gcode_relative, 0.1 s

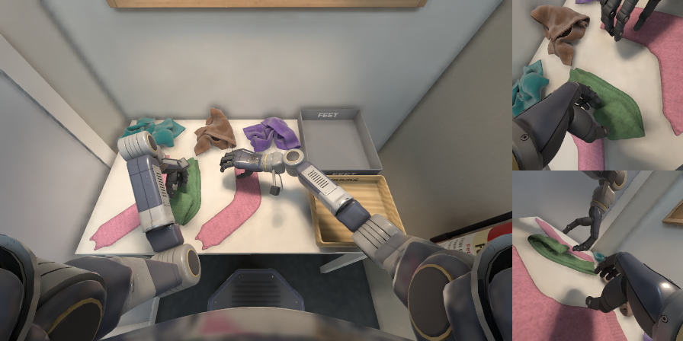R 494 89 865, 12 56 -82, 17 80 57, 50, tips 15 14 125, 21 79 126, 4 79 125, -13 80 122, -27 82 110. L 423 269 873, -43 12 -89, -86 24 45, 50, tips 15 -14 125, 21 -81 126, 4 -78 126, -13 -79 122, -28 -84 110. Base. Head 0 58. Camera 103 0 1509, 53 0 -85, 0 -100 0

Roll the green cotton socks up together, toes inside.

T1 G91 G1 X0.0 Y0.0 Z0.0 A0.0 B0.0 C0.0 S50.1
T2 G91 G1 X-2.7 Y0.8 Z0.3 A-0.4 B-1.8 C-0.2 S93.9
T2 M100 (thumb) 0.0 5.6 -0.4
T2 M100 (index) 0.0 -6.0 -0.8
T2 M100 (middle) 0.0 -8.2 0.1
T2 M100 (ring) 0.0 -7.6 0.1
T2 M100 (little) 0.8 -4.2 -2.1
